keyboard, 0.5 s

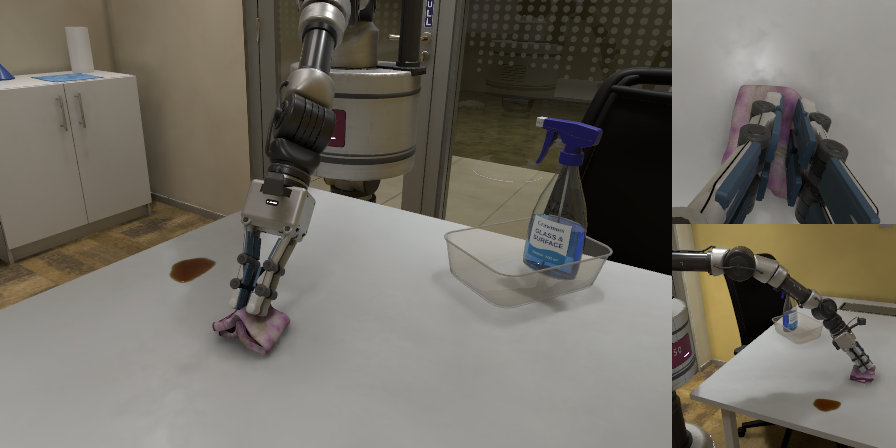R -106 363 599, -24 80 -55, -94 -5 35, 11. Camera 418, 1 39 92, 100 -2 0

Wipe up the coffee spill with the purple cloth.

> a31 r33 w58 i1 q11 j3 x5
